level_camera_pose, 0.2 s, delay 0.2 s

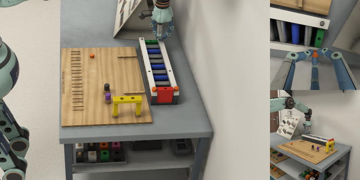R 173 1018 1628, 6 100 2, 22 -4 97, 11, tips 0 -13 145, 13 7 145, -12 6 146. Base. Camera 1951, 4 63 78, 100 -6 0
R543754657506600502522496597011t500500500i500500500m500500500 B500500500

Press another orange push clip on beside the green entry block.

R543755657505600502522496597013t500498500i502501500m498501500
